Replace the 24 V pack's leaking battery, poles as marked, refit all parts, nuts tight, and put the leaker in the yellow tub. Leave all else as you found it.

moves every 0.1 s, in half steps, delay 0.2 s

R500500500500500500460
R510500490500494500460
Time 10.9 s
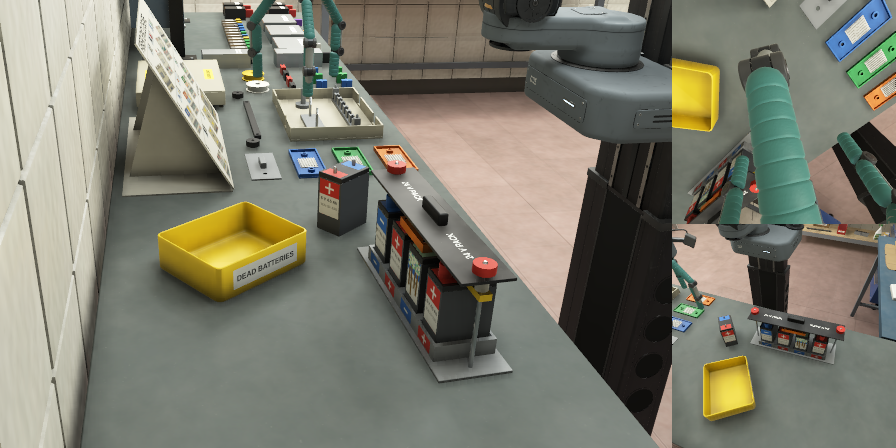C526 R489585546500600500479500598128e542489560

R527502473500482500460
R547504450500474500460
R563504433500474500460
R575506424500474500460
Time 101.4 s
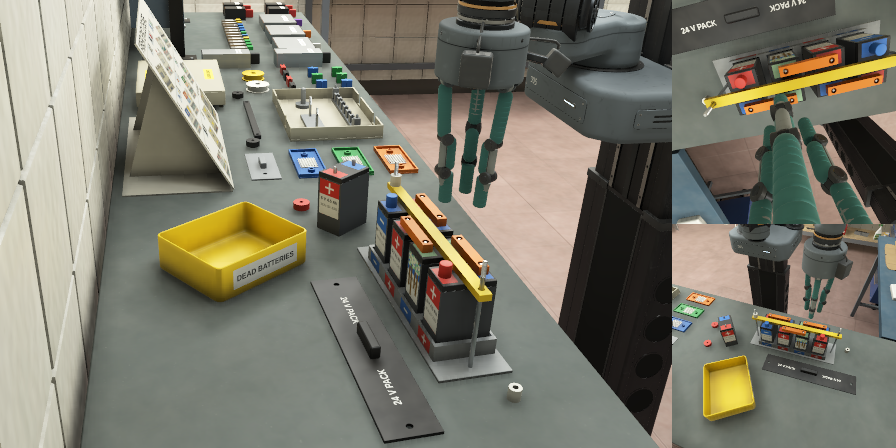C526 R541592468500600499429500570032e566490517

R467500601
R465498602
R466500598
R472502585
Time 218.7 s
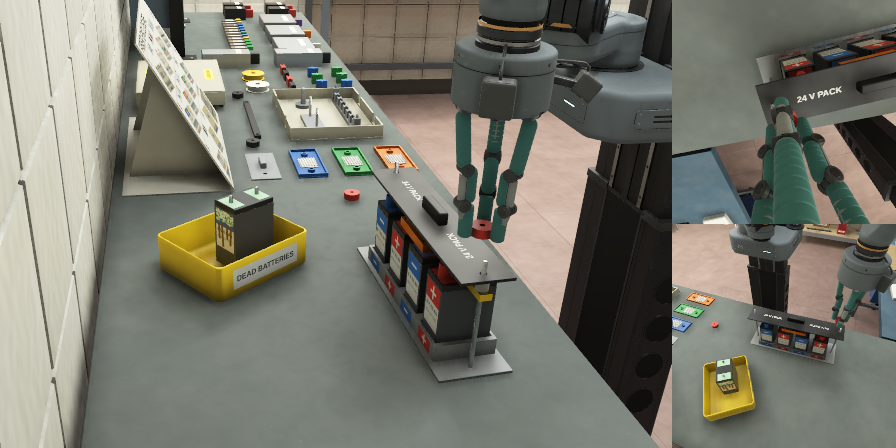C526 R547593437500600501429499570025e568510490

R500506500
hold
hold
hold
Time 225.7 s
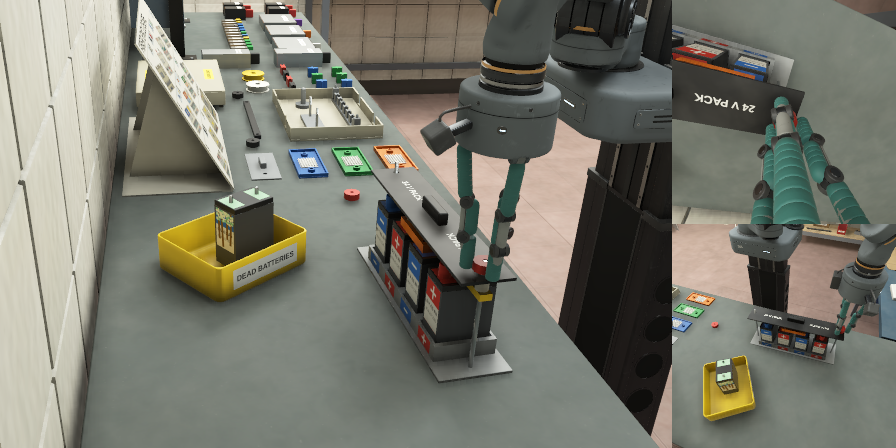C526 R547601436500600499591500459025e572510487

hold
hold
R499504502501478498510
R499504502501450498500
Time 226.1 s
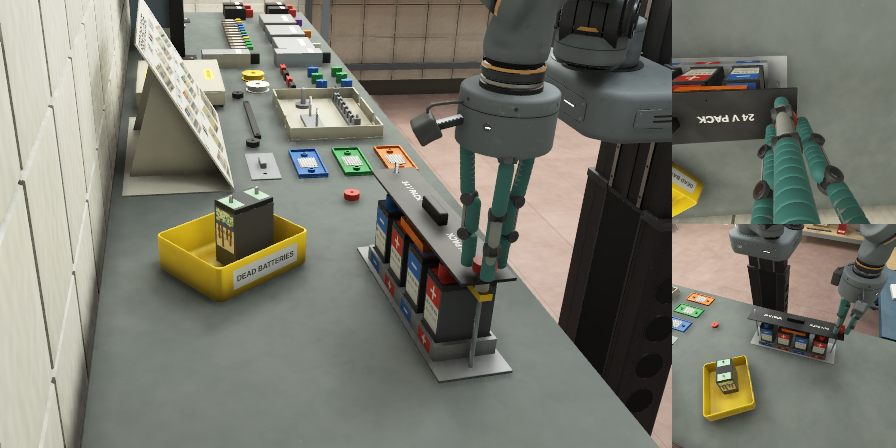C526 R547601436500600499584500446025e572510487

R499502502500424500500
R500498500499402502500
R500498500500392500500
R500500500500392500500
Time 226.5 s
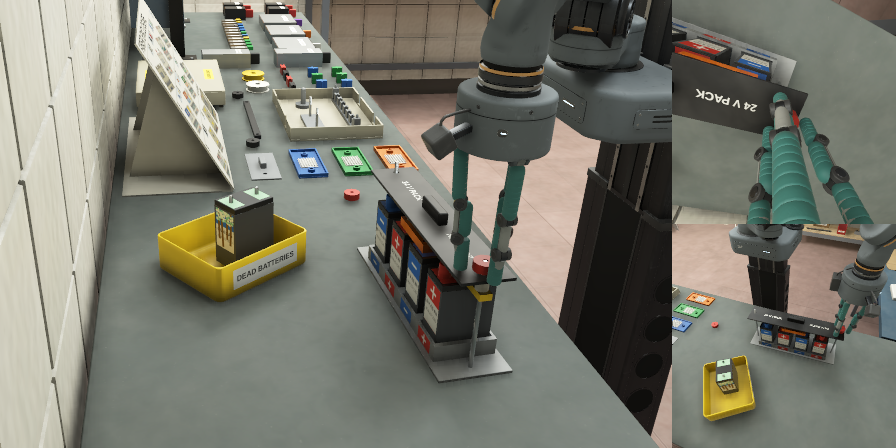C526 R547602436500600500600500497035e571510487

R498502499498390499500
R500500500498390499500
R500498500500390500500
R500500500500392500500
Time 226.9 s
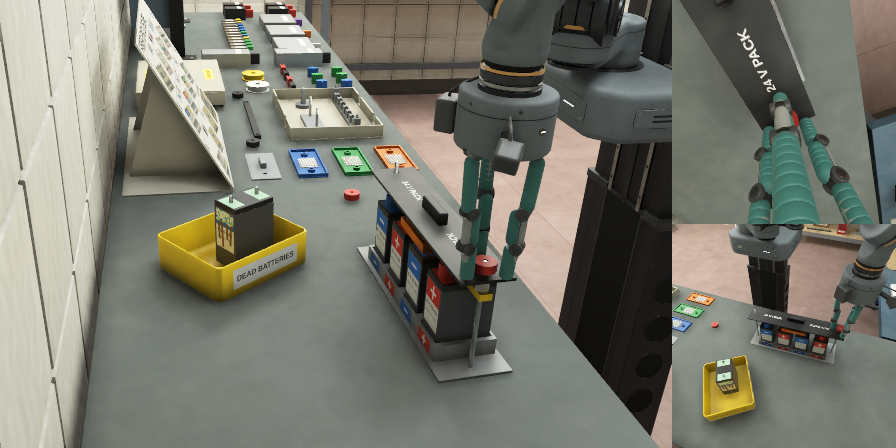C526 R547602436500600500570500572035e569511488

R500502500501392498500
R500500500501392498500
R500500500498390499500
R500500500498390499500
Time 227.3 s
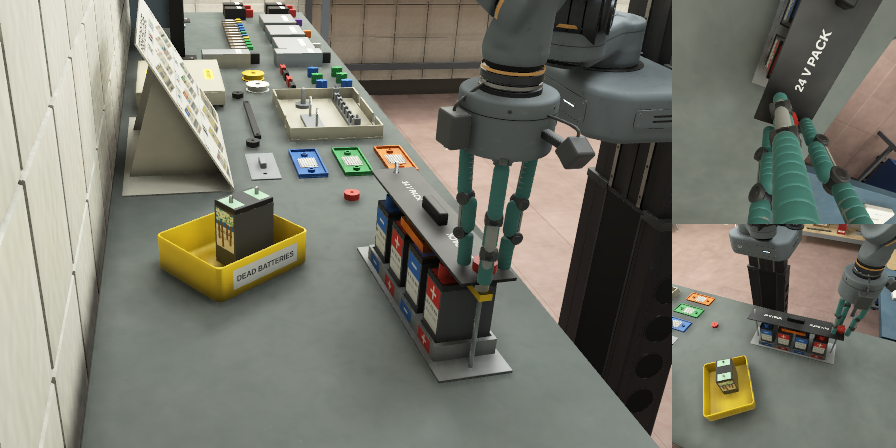C526 R547602436500600501494499600035e568512489

R499500502500390500500
R500500500500392500500
R500500500500392500500
R500500500500392500500
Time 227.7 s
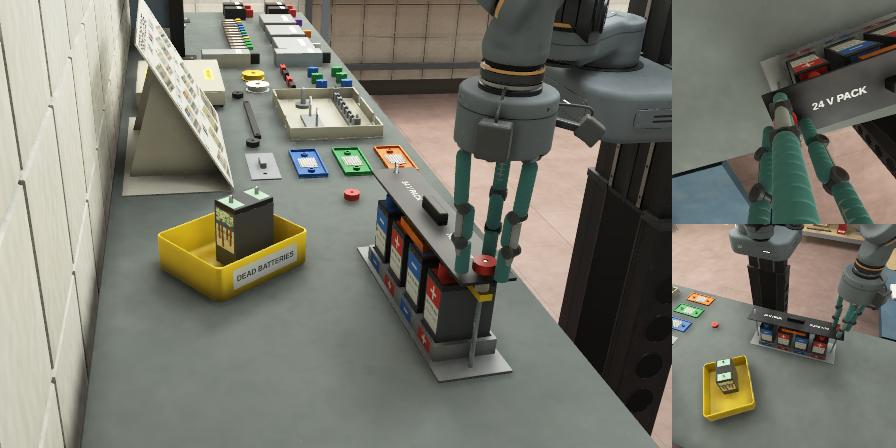C526 R547602436500600500422500563035e567512490

R500500500500390500500
R500500500500392500500
R500500500501392498500
R500500500501390498500
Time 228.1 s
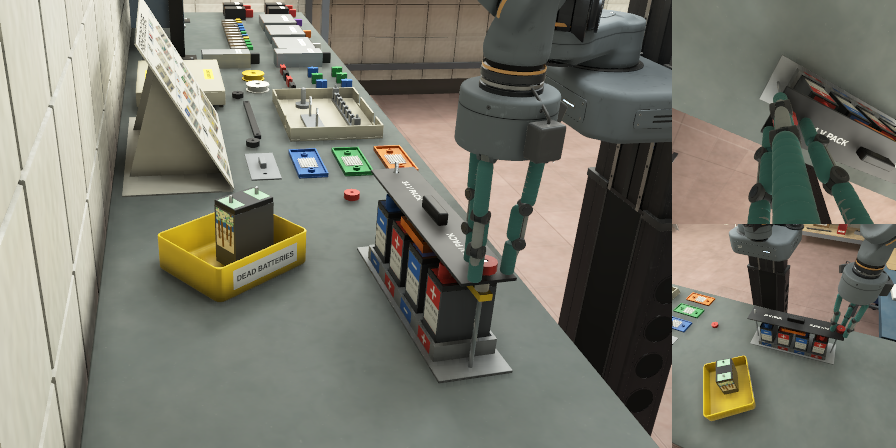C526 R547602436499600500401499486035e566513490

R500502500500390500500
R500502500500390500500
R500500500500392500500
R500500500500392500500
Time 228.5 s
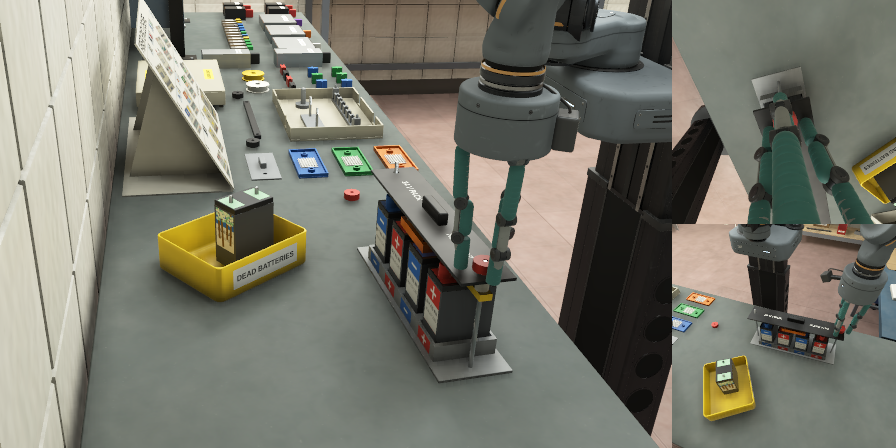C526 R547602436500600500444500417035e566514490

R500500500500390500500
R500500500500396500500
R500500500500414500500
R500500500500442500484
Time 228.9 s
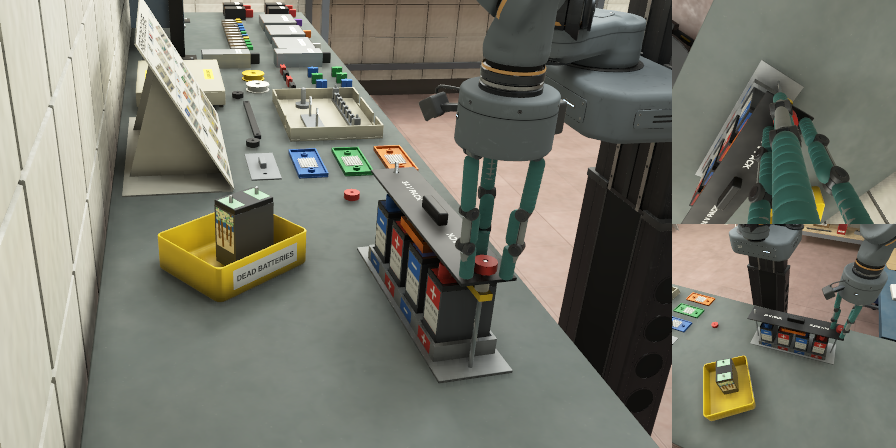C526 R547602436500600500522500403035e565514491

R500500500500490500500
R500500500500538500500
R500500500500576500500
R499500502500598500500
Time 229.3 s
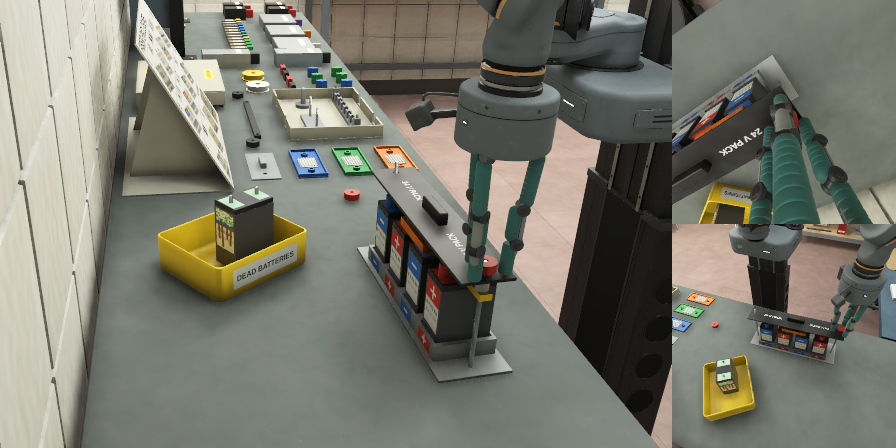C526 R547602436500600500533500406027e565514491

R499500502500608500500
R499498502500612500493
R499498502500610500500
R499498502500608500500
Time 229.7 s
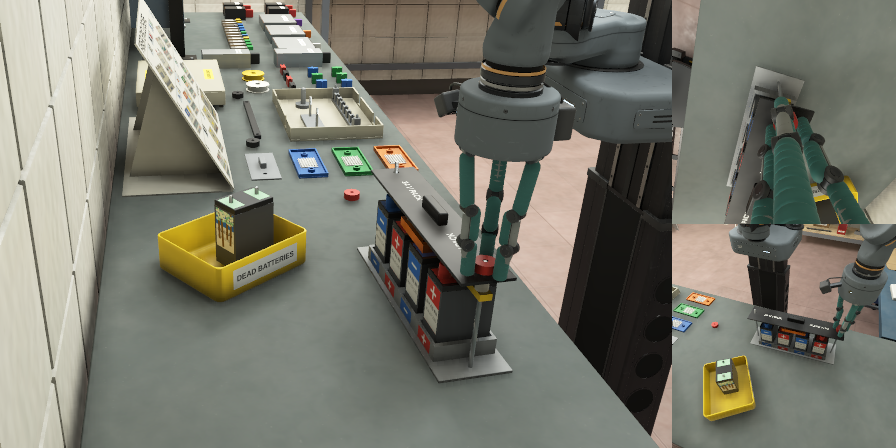C526 R547602436500600500456500410025e566513491

R499498502500610500500
R499498502500610500500
R499498502500610500500
R500498500500610500500
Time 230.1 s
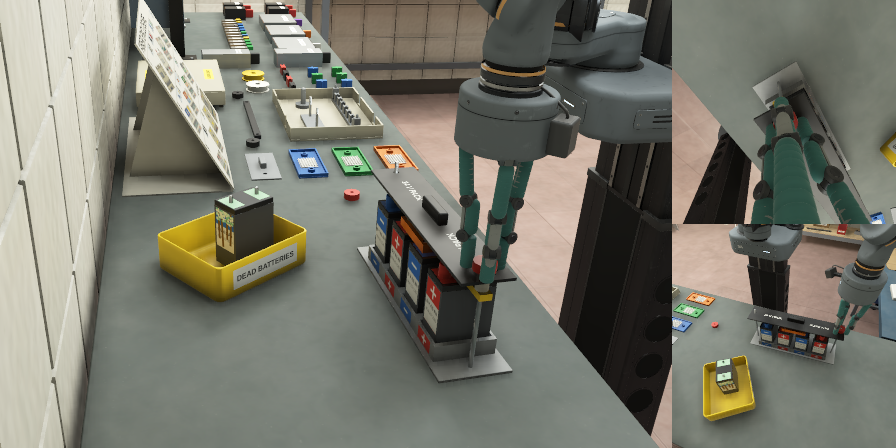C526 R547602436500600500404500472025e566513490

R500498500500612500500
R500498500500610500500
R500498500500610500500
R500498500500608500500
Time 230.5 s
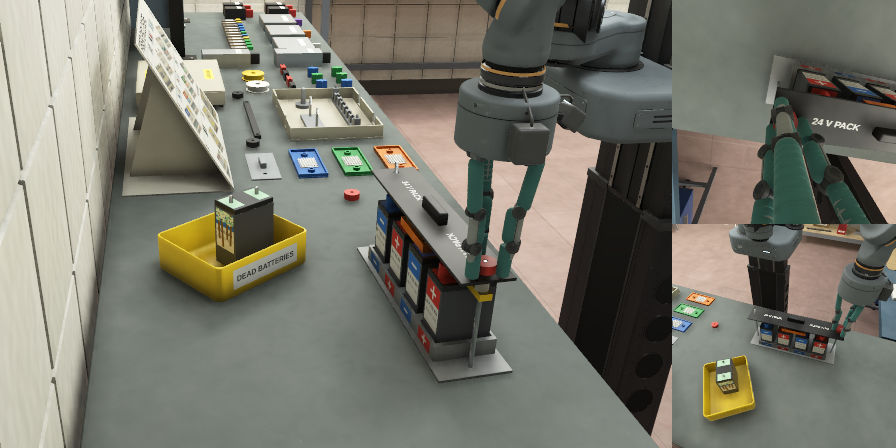C526 R547602436500600500415500553025e567512490

R500498500500608500500
R498498499500610500500
R498498499500610500500
R497498500500610500500
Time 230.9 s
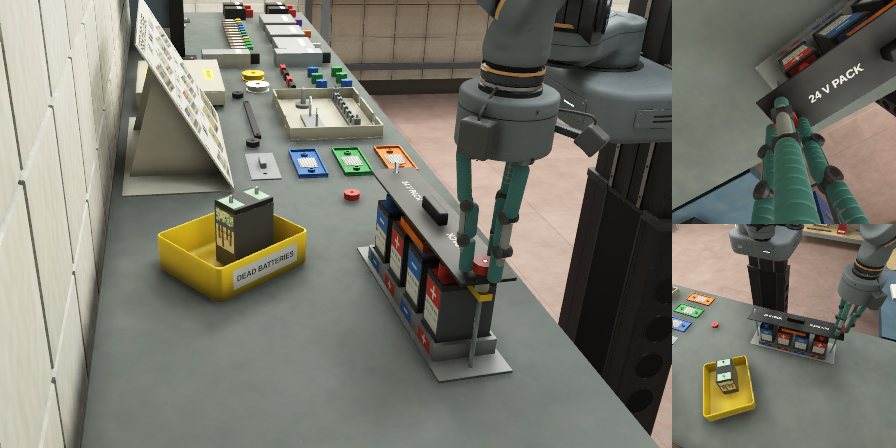C526 R547602436500600500482500598025e568511489

R497498500500610500500
R497498500500610500500
R497498500500610500500
R497498500500612500500
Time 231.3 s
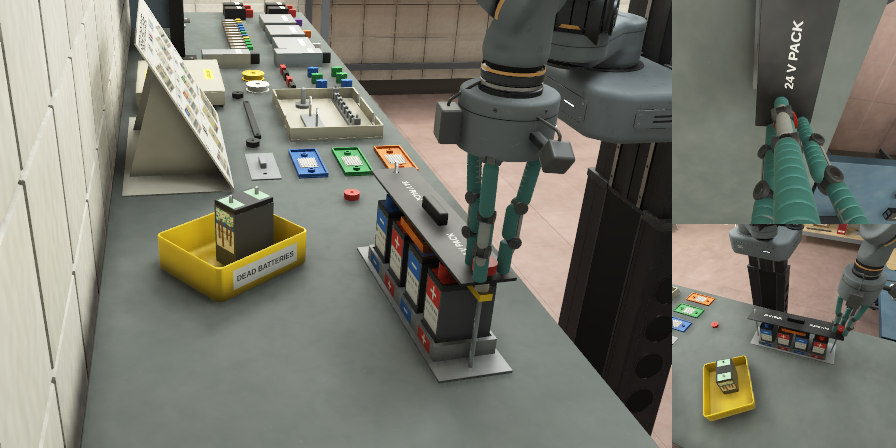C526 R547602436500600500560500580025e569511488

R497498500500610500500
R497498500500610500500
R499498502500610500500
R499498502500604500500
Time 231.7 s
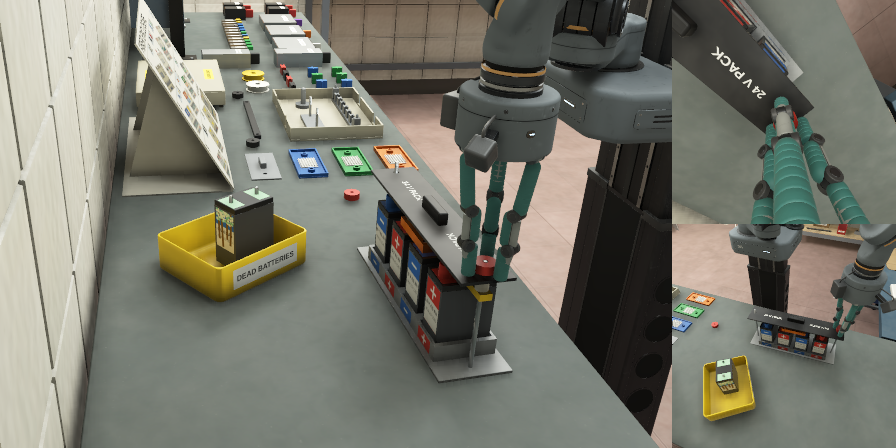C526 R547602436500600500600500508025e570510488

R499498502500588500500
R499498502500564500500
R499498502500534500500
hold
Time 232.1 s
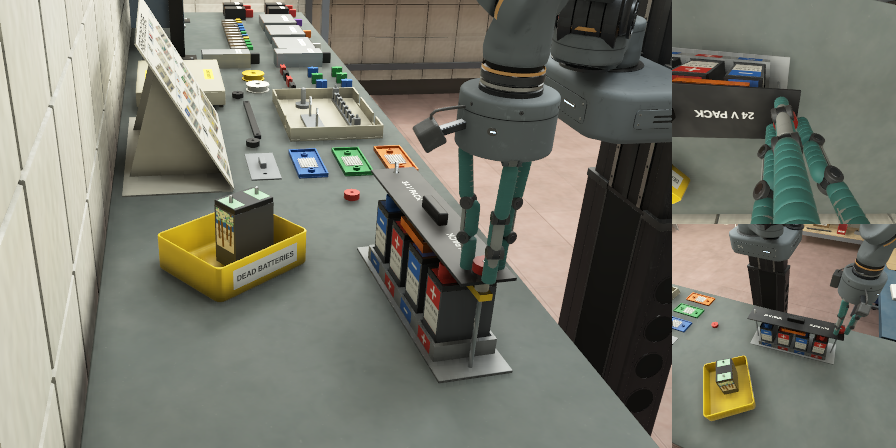C526 R547602436500600500584500446025e572510487

hold
R499498502500476500510
R499498502500448500500
R499498502500422500500
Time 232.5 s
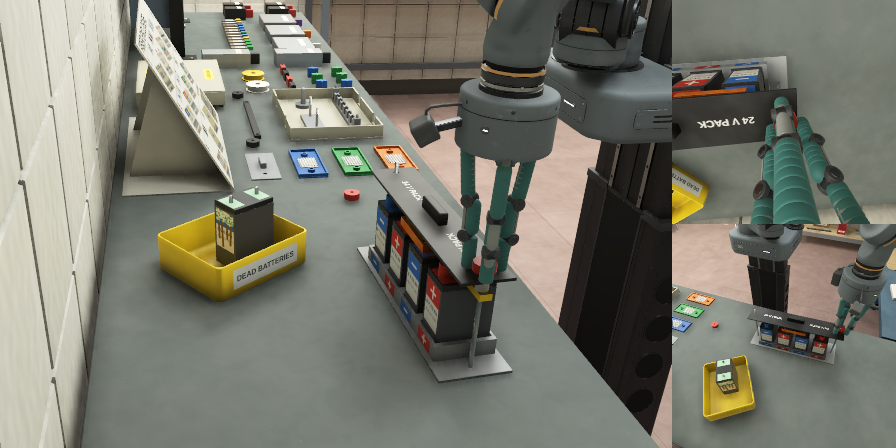C526 R547602436500600500585500448026e572510487

R502500501501402498500
R503500500501392498500
R501500498500390500500
R500500500498390499500
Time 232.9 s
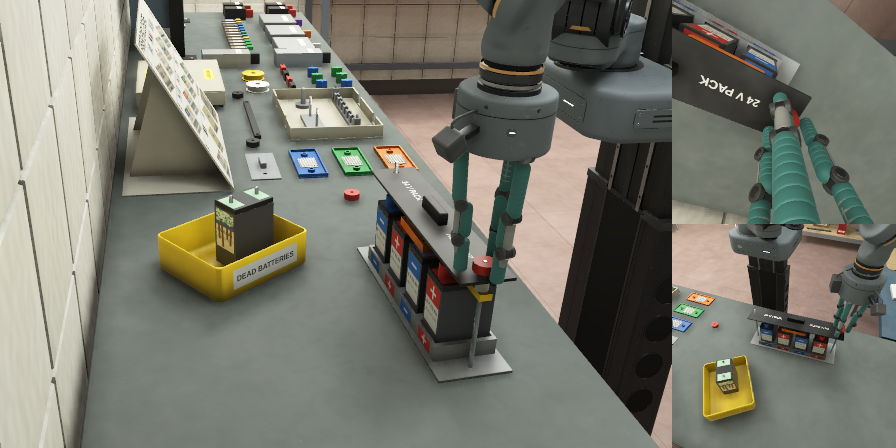C526 R547602436500600500599500514035e570511488

R500500500498392499500
R500500500500390500500
R500500500500390500500
R500500500500390500500
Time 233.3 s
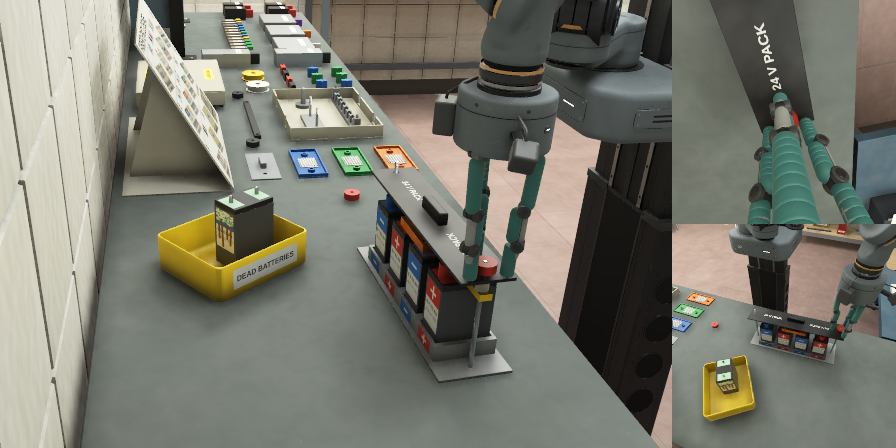C526 R547602436500600500556500583035e569511488

R500500500498390499500
R500500500501390498500
R500500500501390498500
R501500498500390500500
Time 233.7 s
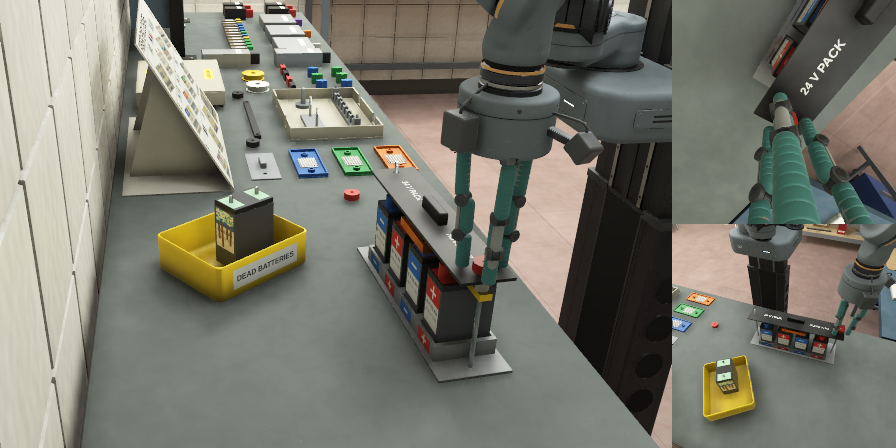C526 R547602436500600500476500597035e568512489

R500500500500390500500
R499500502500390500500
R499500502498392499500
R500500500501390498500
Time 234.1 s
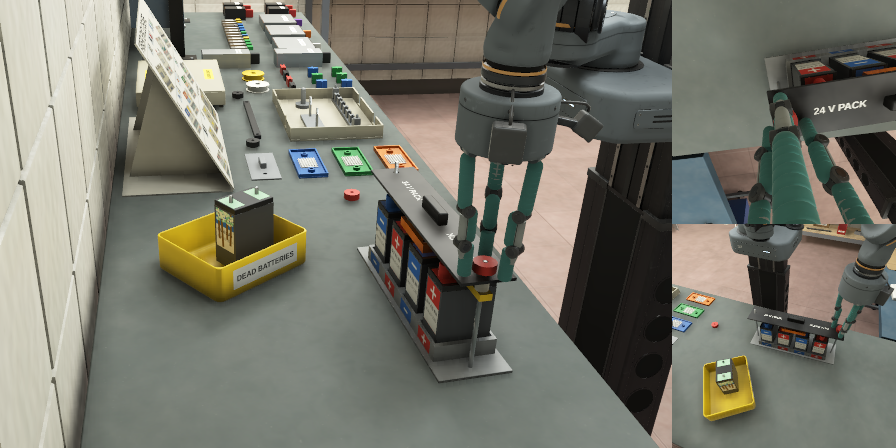C526 R547602436499600500412499547035e567512490

R500500500500392500500
R500500500500390500500
R500500500500390500500
R500500500500390500500
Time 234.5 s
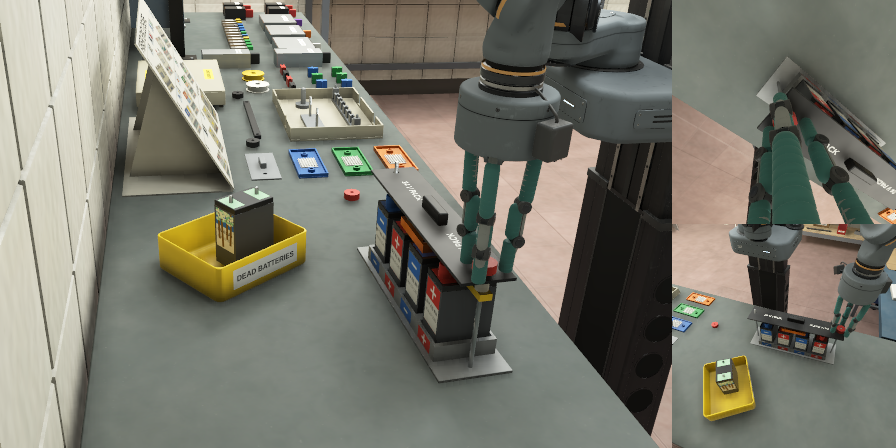C526 R547602436500600500406500466035e566513490

R500500500500390500500
R500500500501390498500
R500500500500392500500
R500502500500392500500
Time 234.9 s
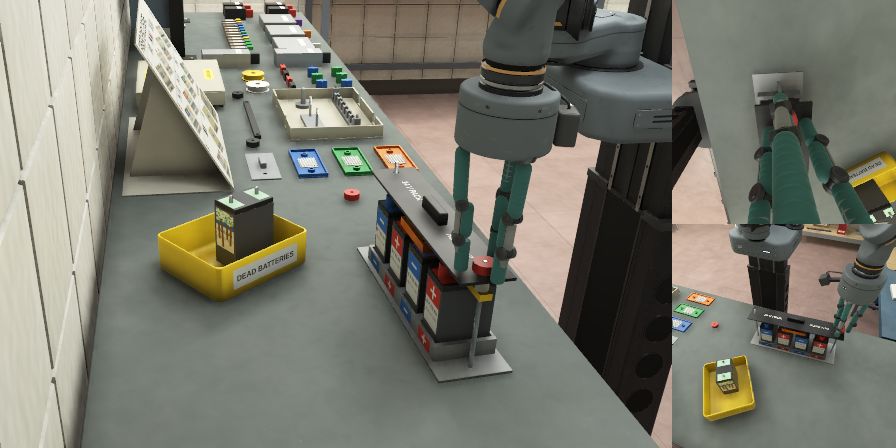C526 R547601436500600500462500407035e565514491

R500500500500394500500
R500500500500412500500
R500500500500442500485
R500500500500490500500
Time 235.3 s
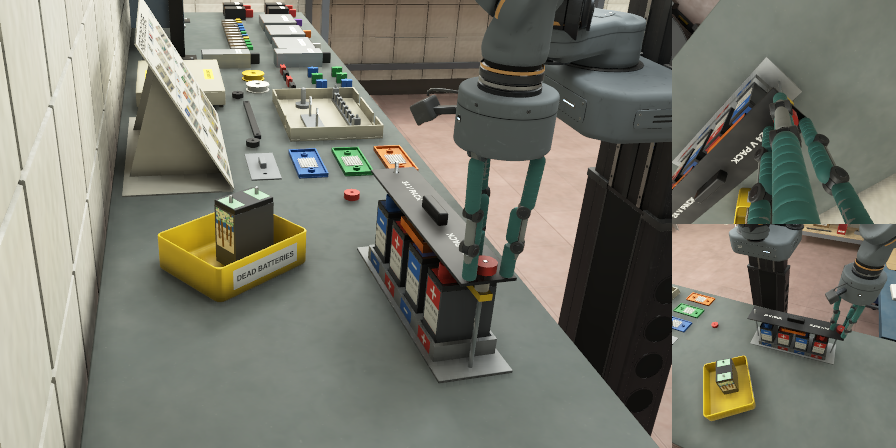C526 R547602436500600500536500407035e565514491

R500500500500536500500
R500500500500576500500
R498500499500600500500
R497498500500608500500
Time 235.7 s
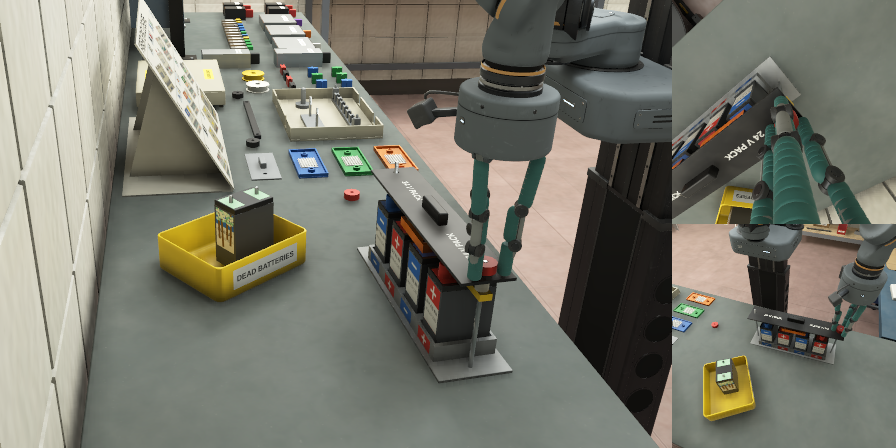C526 R547602436500600500517500401026e565514491

R497498500502610501493
R497498500502612501500
R499498502500610500500
R499498502500610500500
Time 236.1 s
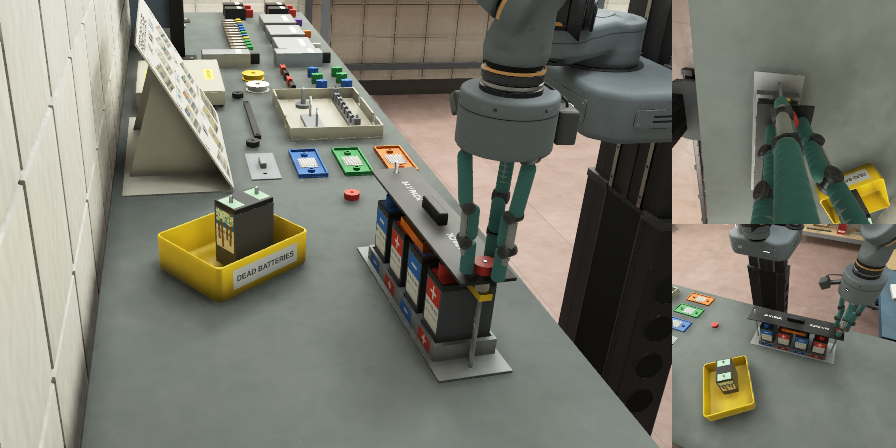C526 R547602436500600500439500421025e566514490

R499498502502610501500
R499498502502612501500
R499498502502608501500
R499498502500608500500
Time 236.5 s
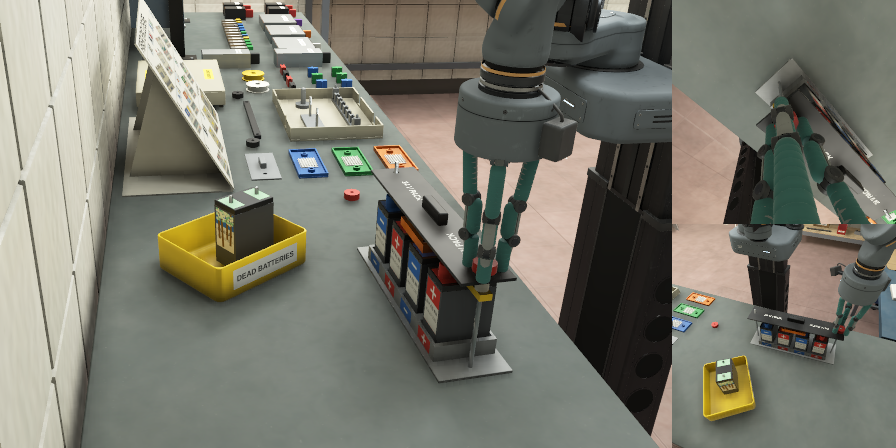C526 R547602436500600500400500493025e566513490

R499498502500610500500
R499498502502610501500
R499498502502610501500
R499498502500610500500
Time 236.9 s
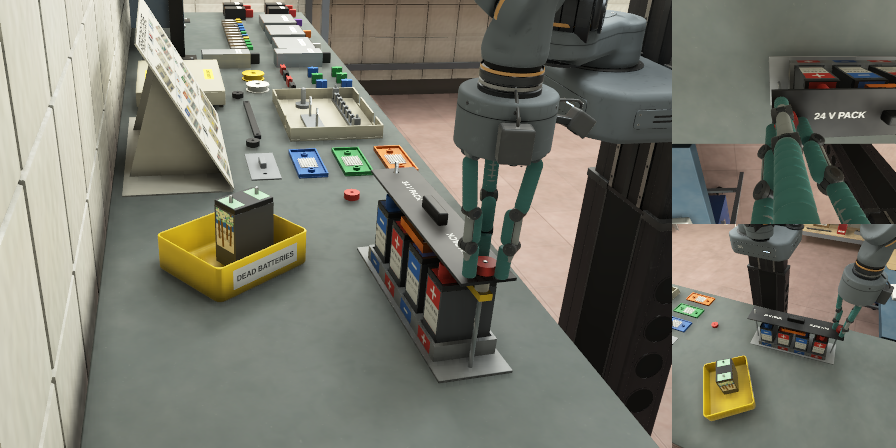C526 R547602436500600500428500569025e567512489

R499498502500610500500
R500498500500610500500
R500498500500610500500
R500498500500610500500
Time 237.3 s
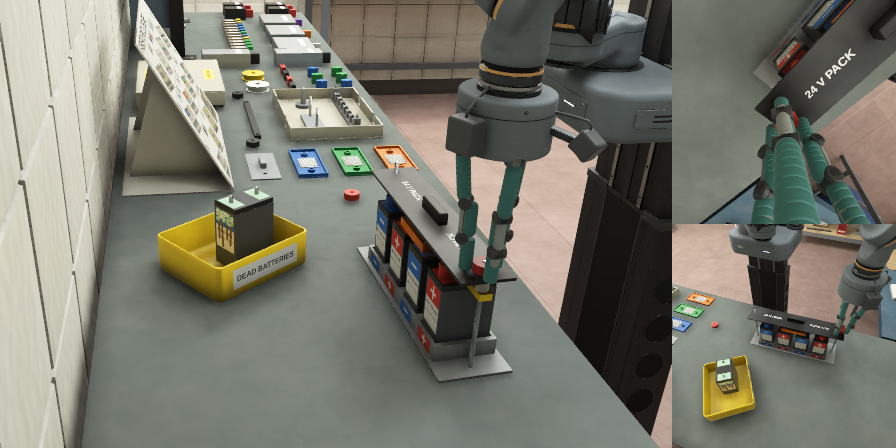C526 R547602436500600500503500600025e568511489

R500498500500610500500
R500498500500608500500
R500498500500610500500
R500498500500610500500
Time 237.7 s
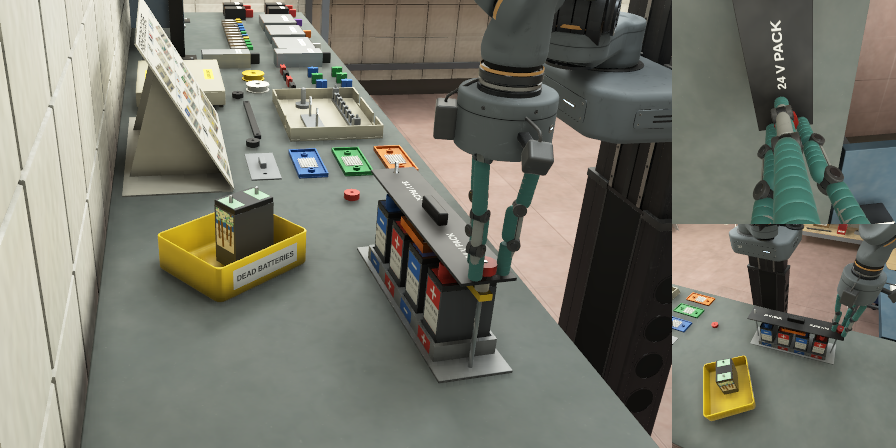C526 R547602436500600499576500565025e569510488

R500498500501610498500
R498498499501608498500
R498498499500606500500
R498498499502586501500
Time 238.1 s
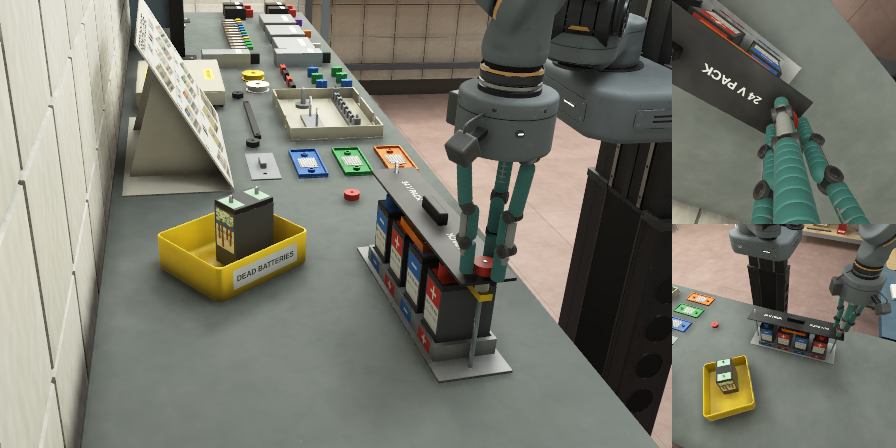C526 R547602436500600500599499487025e571510488

R497498500502562501500
R497498500500534500500
hold
hold
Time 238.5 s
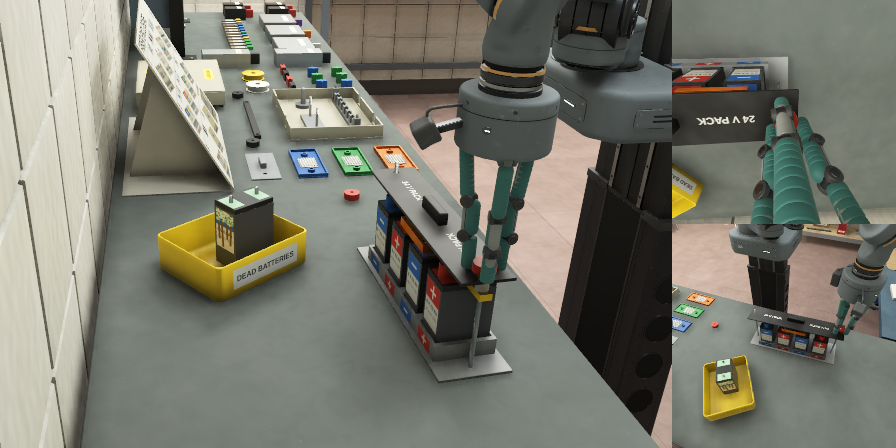C526 R547602436500600500582500442025e572510487

R497498500500476500510
R497498500500450500500
R499498502500420500500
R502500501500400500500
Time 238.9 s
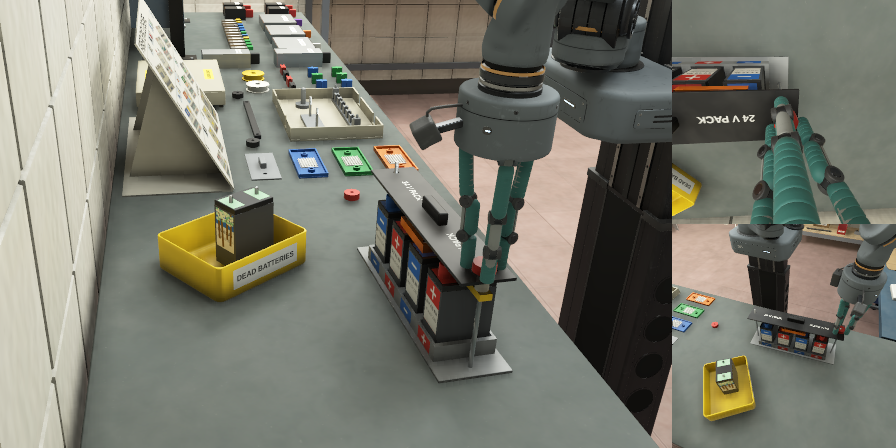C526 R547602436500600500590500457031e571510487

R503500500500390500500
R501500498500390500500
R500500500500392500500
R500500500500390500500
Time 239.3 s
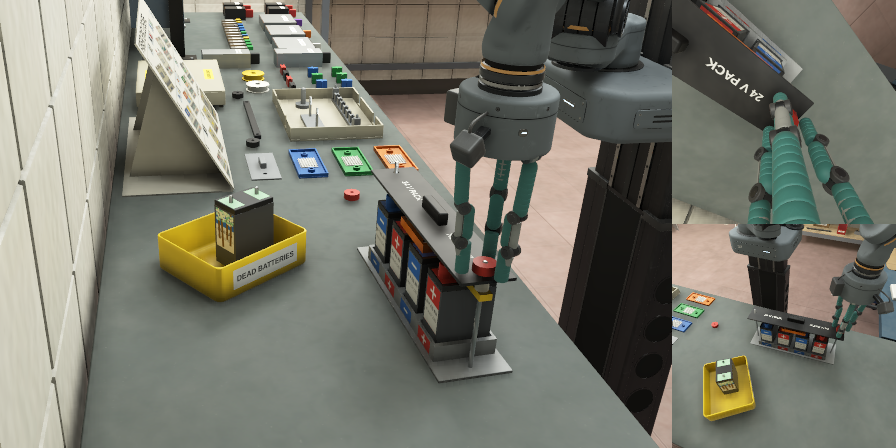C526 R547602436500600500594500535035e570510488

R500500500500390497500
R500500500500390497500
R500502500500390500500
R500500500500390500500
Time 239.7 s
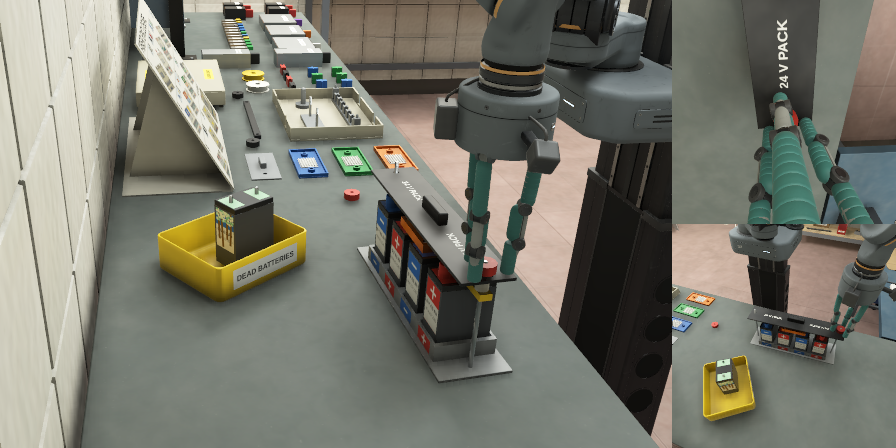C526 R547602436501600500537500593035e568511489

R500500500500390500500
R500500500500392500500
R500500500500390500500
R500500500501390498500
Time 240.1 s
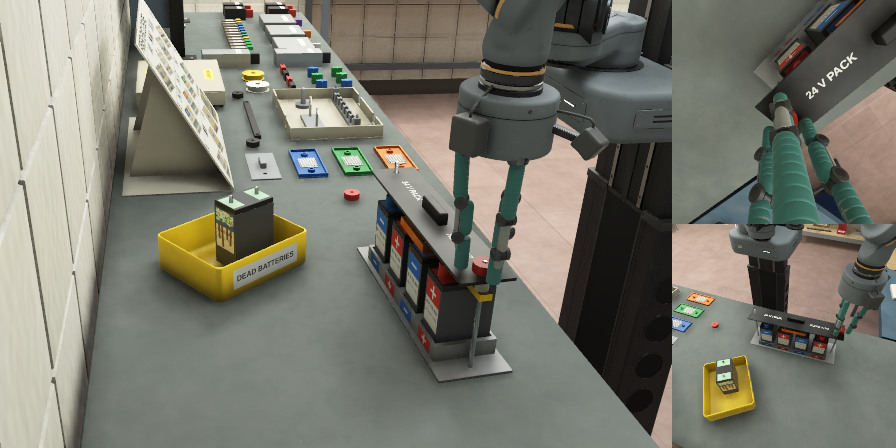C526 R547602436500600500456500590035e567512489

R500500500501390498500
R500500500498390499500
R499500502498392499500
R499500502500392500500
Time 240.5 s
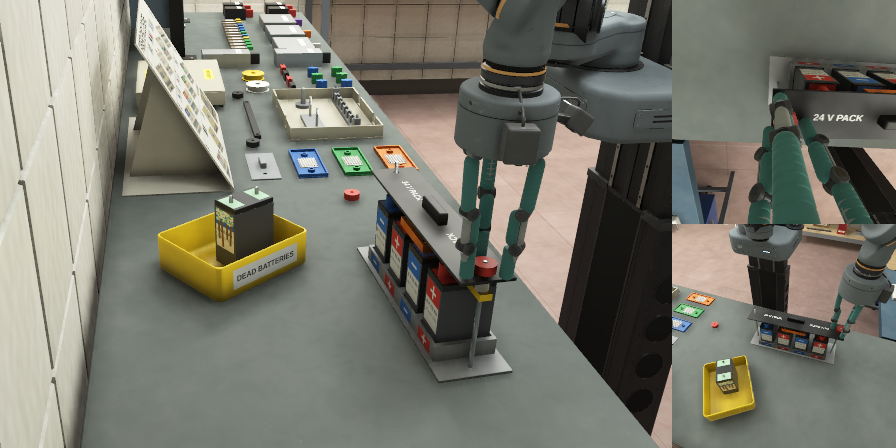C526 R547602436500600500404500528035e566513490

R500500500500392500500
R501500498500388500500
R500500500500390500500
R500500500500392500500
